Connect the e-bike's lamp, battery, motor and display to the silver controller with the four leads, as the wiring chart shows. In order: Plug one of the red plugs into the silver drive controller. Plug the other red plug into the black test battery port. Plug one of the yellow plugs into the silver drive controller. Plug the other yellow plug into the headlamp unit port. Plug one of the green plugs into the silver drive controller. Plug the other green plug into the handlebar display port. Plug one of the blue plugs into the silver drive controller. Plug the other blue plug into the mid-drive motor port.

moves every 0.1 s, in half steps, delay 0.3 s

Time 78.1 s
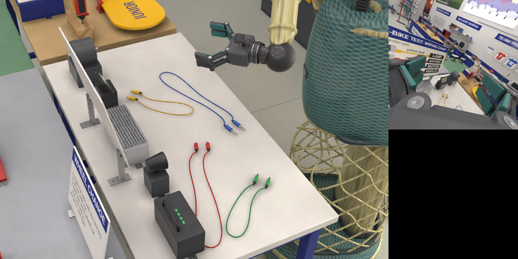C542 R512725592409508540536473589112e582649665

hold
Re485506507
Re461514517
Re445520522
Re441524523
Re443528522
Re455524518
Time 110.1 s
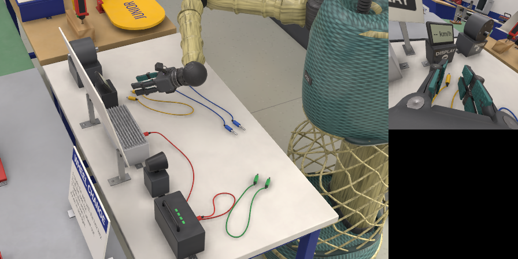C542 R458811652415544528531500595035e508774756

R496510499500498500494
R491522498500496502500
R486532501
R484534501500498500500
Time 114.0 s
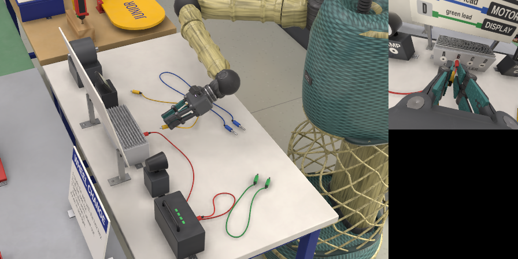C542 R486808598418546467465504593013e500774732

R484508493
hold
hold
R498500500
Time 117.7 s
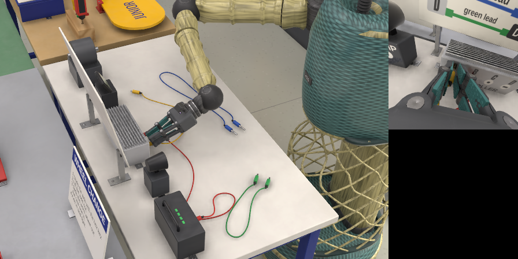C542 R473814586419543459455501589013e499775727

hold
hold
R500500500500500500516
hold
R502500502
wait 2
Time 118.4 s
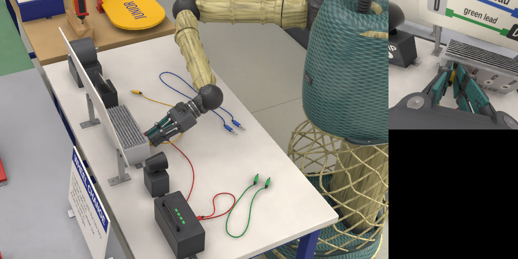C542 R473814586419543459455501589026e499775727

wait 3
R507492503
R514482509
R524464528500502498500
R529452551499504494500
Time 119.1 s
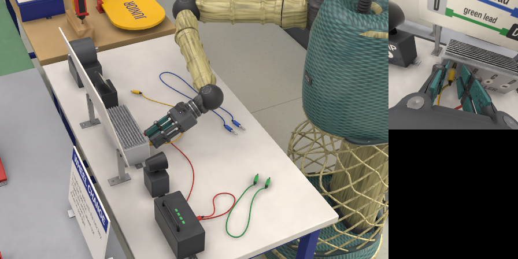C542 R474814586419543459455501589029e499774728

R518456576494504483500
R499468594490506471500
R485480601486508464500
R478490601485512458500e547494609
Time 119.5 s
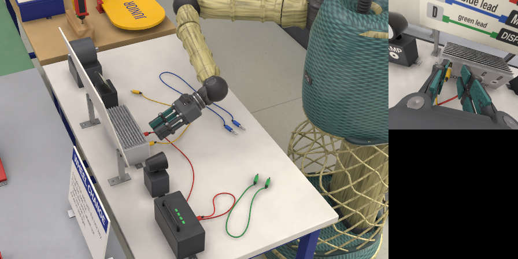C542 R478808592420544460456502590029e500771733

R473496604489518457500
R470500609495526464503
R470504611506540480500
R474508610518550496505
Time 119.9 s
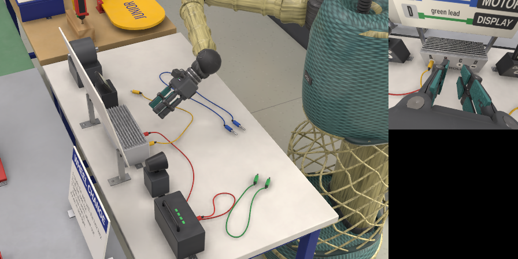C542 R475803615432562461467522592029e510766761

R476514599528552515500
R477516595533552530500
R476520589530546537500
R474524581526538535500
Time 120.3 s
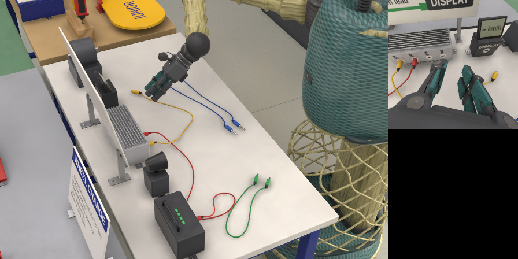C542 R470803636432570480493521598034e513763768

R473528565520528528500e496528491
R475528546512518518500e500524502
R483522526506510509500e500512500
R490510510e500508498
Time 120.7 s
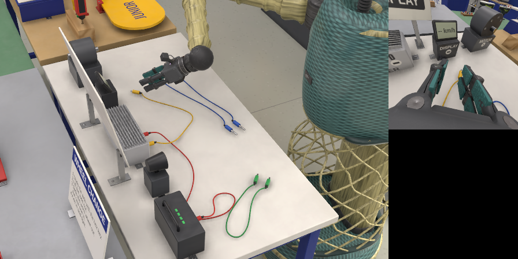C542 R464808655417553517522504597034e512763765

hold
hold
hold
hold
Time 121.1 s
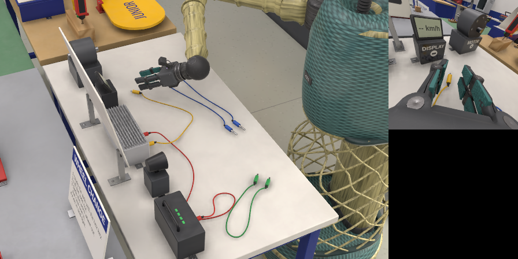C542 R460812662414544527530501595034e512767765

R496510503500498500495
R493520504
R489530504502498502500
R487532505
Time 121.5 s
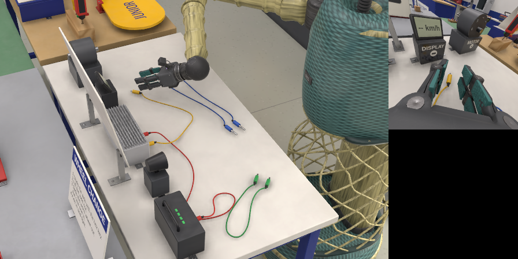C542 R460812662414544527530501595034e512767765

R487532505500498500500
R489526504
R492518502
R496510501
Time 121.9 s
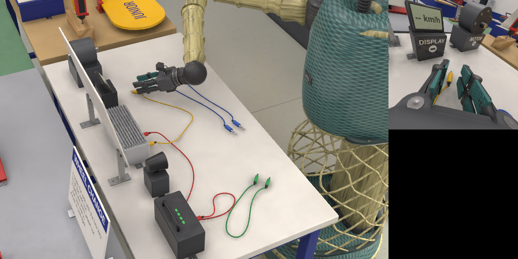C542 R457819663414544526529500596029e513769766

R500504498
hold
R500500500500500500493
R500500500
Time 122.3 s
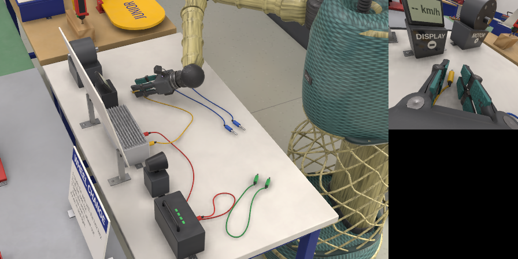C542 R455822664414544526529500596029e513770766

R500500500
hold
R500500498500500500478
hold
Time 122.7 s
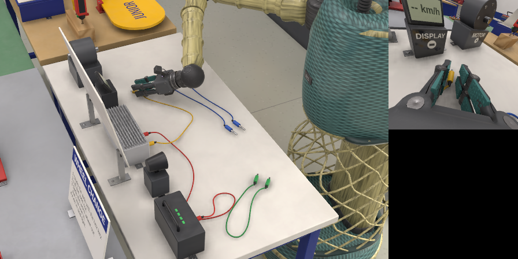C542 R455823664414544526529500596022e513771766

hold
hold
hold
hold
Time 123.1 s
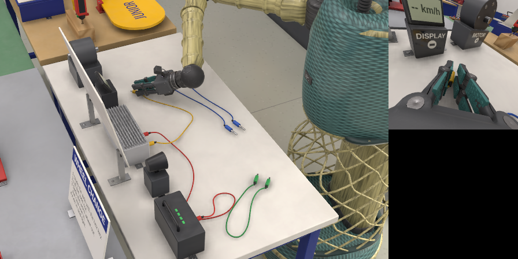C542 R455823664414544526529500596012e513771766

R502490500
R502478498
R506452489499496496500
R513430475496492493500
R528428447491488486500
R539442422485484479500
R547462404480476474500
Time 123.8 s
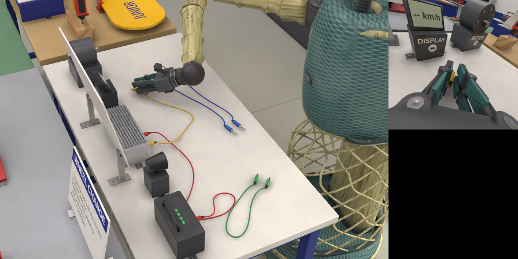C542 R456818663414545524527500596012e513768767

R548474400477470470500
R552484397473466471500e493512485
R551490395471462471500
R551496391473460477500
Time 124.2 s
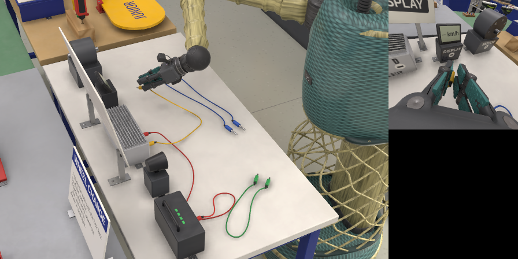C542 R465805645421561506513508599012e510761762

R553500391475460487500
R555502390481466498500e481526459
R555504392487470507500e475528442
R553506395495476515500e469518421
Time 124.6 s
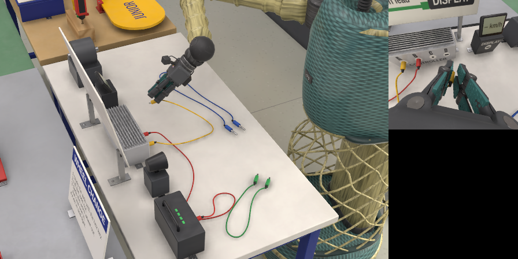C542 R475803626434572478493524597012e509763759

R552504397502482520500e465510403
R551508401507488525500
R547510404510492527500
R544512407510496529500
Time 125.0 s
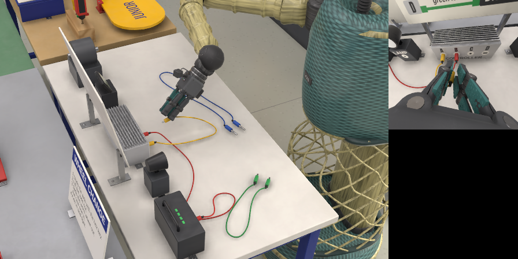C542 R487803603439567458472531591012e503768746

R542512407512496528500
R537516404512498526500
R529520404511498522500
R513528407510498520500
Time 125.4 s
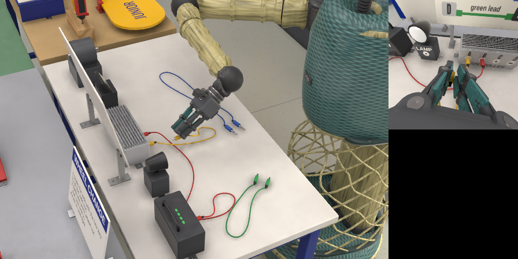C542 R498805580429556458460517590012e496767714

R497534417508498517500
R479532439504498511500
R467524462
R472512483500498502500
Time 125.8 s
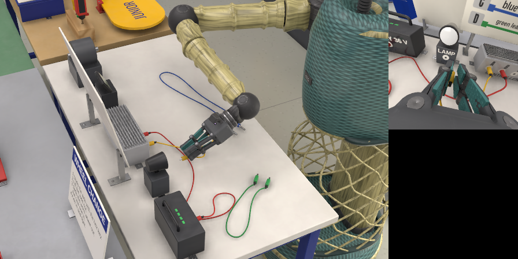C542 R503811560421547461457503590012e496768688

R485504495
R494500499
hold
hold
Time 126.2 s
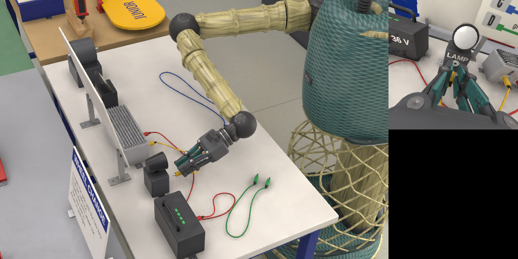C542 R498815552419544461456500590012e497769684

hold
R498500500
R494498499
R489498498
R489498498500500498500
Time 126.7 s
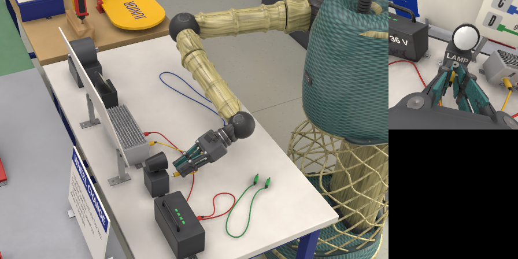C542 R497815552419544460456500590012e497769684

R489498498
R489496498
R489498498
R491498496
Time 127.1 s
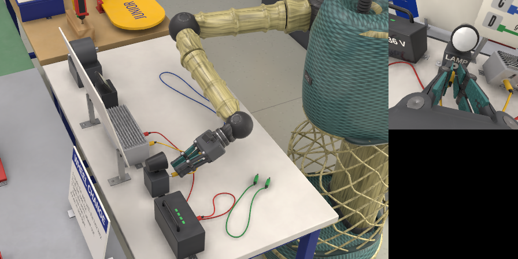C542 R495815552420544460456500590012e497769685

R493500495
R493500495
R493500497
R493500497
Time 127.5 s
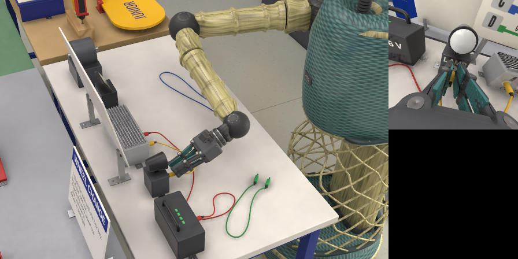C542 R493815551420545460456500590012e496768685

R491500496
R489500494
R487500495
R487500495
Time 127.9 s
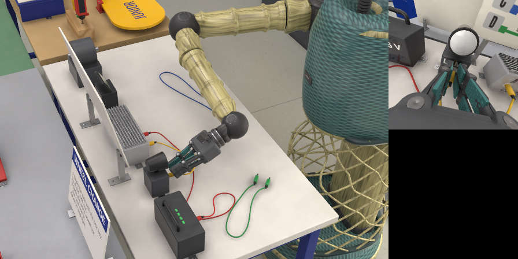C542 R492815551420545460456500590012e497768685

R484500493
R482500492
R482500492
R487500495
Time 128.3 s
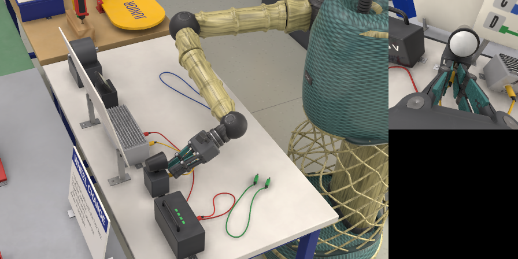C542 R491814550420546460456500590012e497768685

hold
hold
R491500496
R496500499
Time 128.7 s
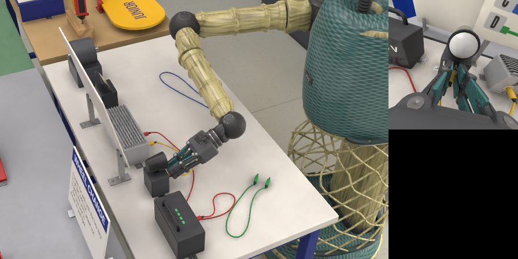C542 R490814550421546461456500590012e497768685

R500500500
R502500502
R502500502
hold
R502500502
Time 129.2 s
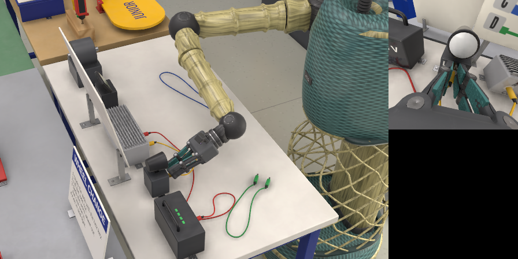C542 R490814550420545460456500590012e496768685

hold
R502500502500500500516
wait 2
R500500500
hold
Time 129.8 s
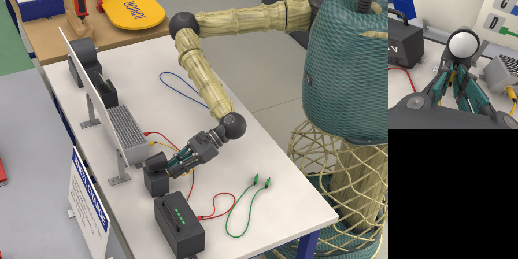C542 R491815550420544460455501590019e496768685

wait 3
R507492503
R517482505502500500500
R537464511505498497500
R558452514509492494500
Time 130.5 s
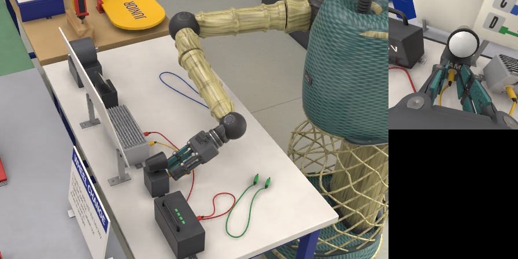C542 R491815550420544460456501590028e496768685

R576452511517480482500
R584460501526466470500
R585474494531456463500
R586484490530450459500e500474518
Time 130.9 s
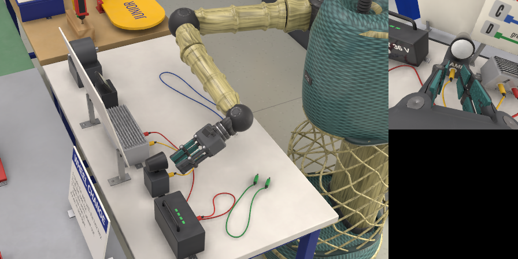C542 R500807553424549459451498587028e496761687

R585492486534452456500e502480498
R582496483538454457503e504480471
R581500479545460462500e509476437
R581508479552468466504
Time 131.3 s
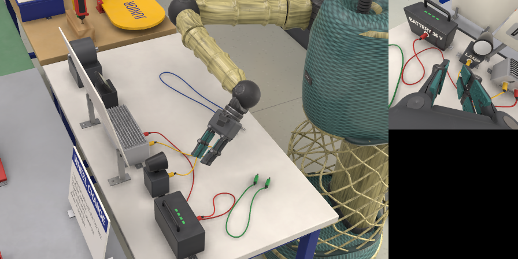C542 R516802552450572453429496570028e496754689

R579514479555476470500
R579518479556480474500
R578526483554484476500
R575534488549488479500e535514393
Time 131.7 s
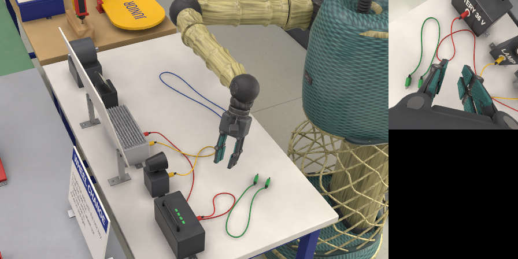C542 R535802548487596476410499544034e499748672

R558538492536492484500e525528425
R538540496522496489500
R520528500511498494500
R509516502504500497500
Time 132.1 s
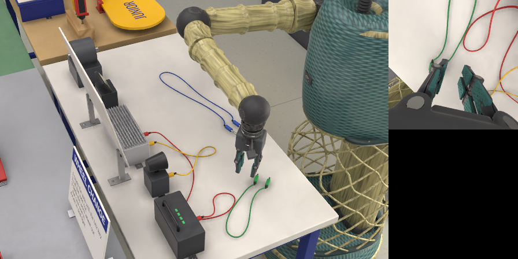C542 R551808546503599512406499533034e506750650

R502506500
R500502500
hold
hold
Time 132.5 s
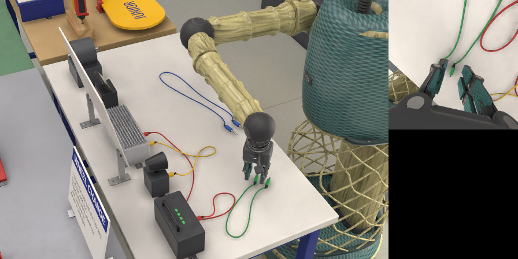C542 R555813546507598519405500532034e507752647

R496506503500512500495
R493516506500522500500
R491524508500524500500
R493526508500522500500
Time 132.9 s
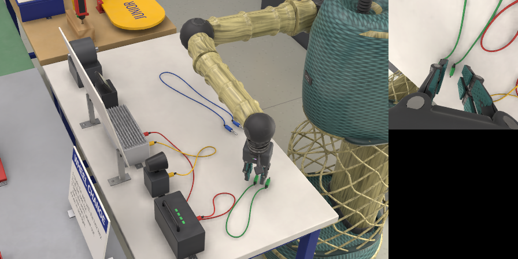C542 R555814546507598519406500535033e507752648

R497526507500516500500
R499524504500508500500
R500522502500504500500
R502518502
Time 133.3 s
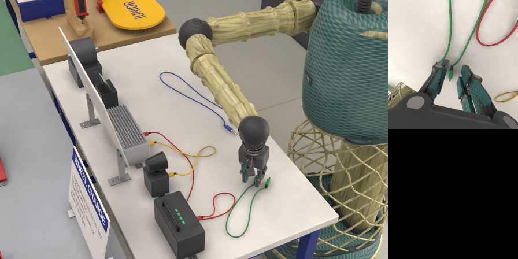C542 R554819547510598518413500549029e506754650

R502514502
R502510502500498500494
R504504499500488500500
R507502496500476500494
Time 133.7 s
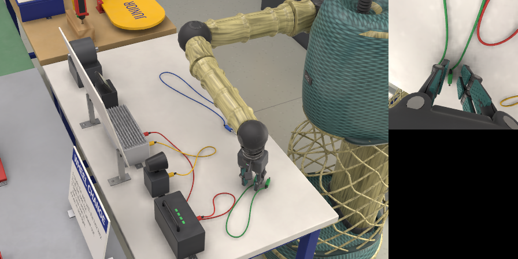C542 R554823548510598517414500551029e506757650

R507500494500472500500
R505500497500476500500e503506493
R504500499500486500500
R502500500
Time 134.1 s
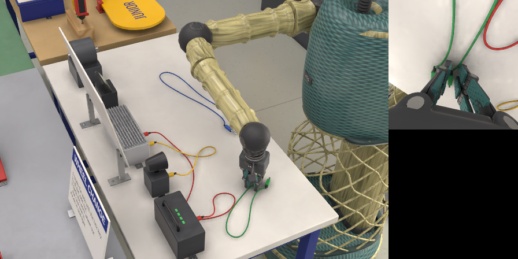C542 R555824547509598519409500541018e506757649

hold
R500498500500500500491
R500500500500500500491
R500500500500500500491
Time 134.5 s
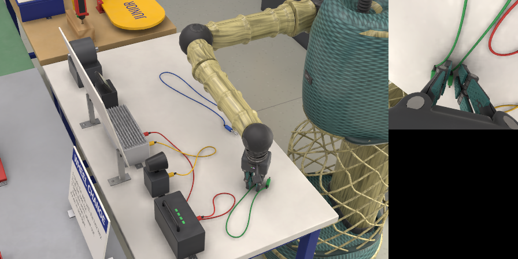C542 R555824547507598519406500533018e507758648

R500500500500500500495
R500500500500500500495
R500500500500500500495
hold
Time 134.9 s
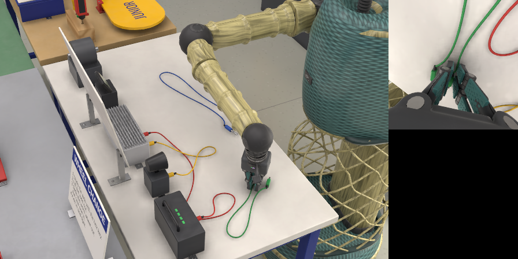C542 R555824547507598519406500533010e507758648

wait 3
R502490500
R500474502498500500500
R494448509493498506500
R484428522488494511500
R466426542480490521500
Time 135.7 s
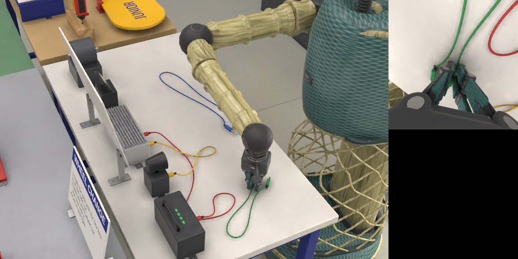C542 R555823547507598519406500533010e507757648

R453442559474486530500e476444591
R449458566471482539500e477450603
R451470568472480543500e483452602
R454480565473478547500e488454599
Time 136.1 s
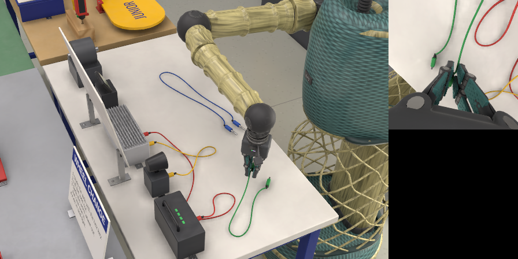C542 R550809553495600507404493528010e502744662

R456488564473474549500e492462598
R456492564476472550500e494470597
R456494564480472549500e496480597
R456498564481470547500
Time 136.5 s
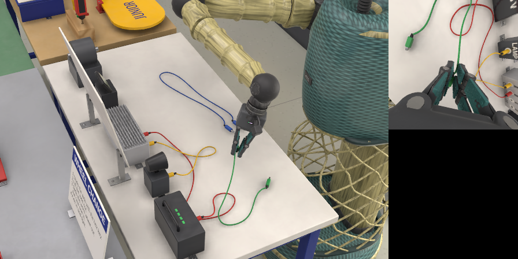C542 R540804566468594486406471518010e500737679

R456502564485466544500
R452504565488464541500
R450504566491462537500
R448504564496458529500
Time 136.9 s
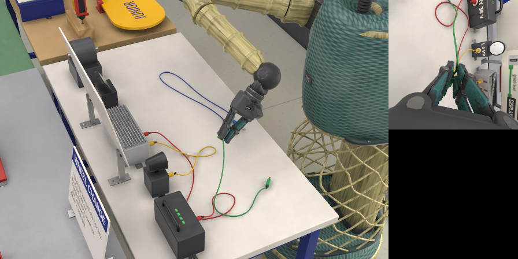C542 R529803581442570458422438505010e499733707

R446506565499456525500
R446506563500454518500
R447506560499452515500
R447504558498452511500
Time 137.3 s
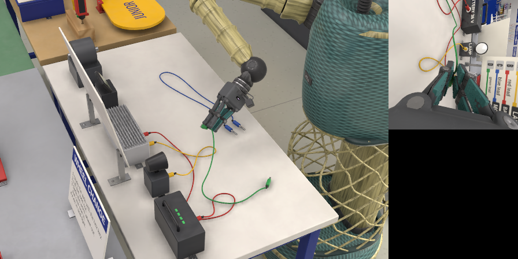C542 R520803593441553439438422491010e501734730

R446506556498452509500
R444506555495452507500
R444506553493452508500
R441508551491454508500
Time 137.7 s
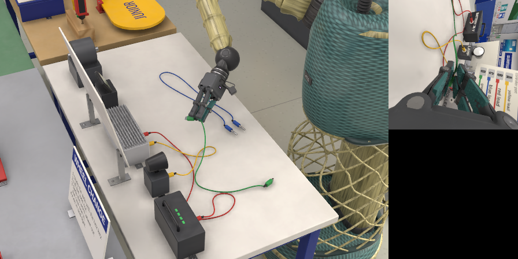C542 R509805606459546421455415473010e513735762

R439510550488456509500
R435514549484458512500
R432520547480460512500
R429524542479464515500e493582508
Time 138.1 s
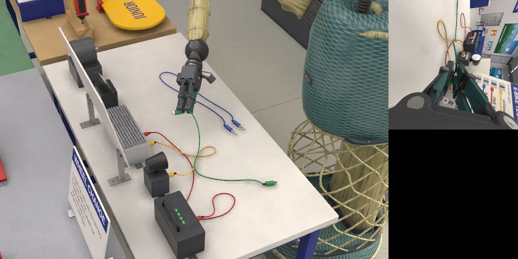C542 R497806617487540410471411465010e524735778

R425530534475470516500e484580491
R426538518475476516500
R427542505477480517500
R439540492484488512500
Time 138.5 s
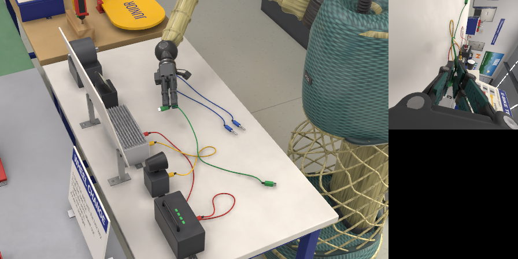C542 R483811627511528405490405471010e525749783

R452532486491496506500
R472520485
R486508491
R495502495
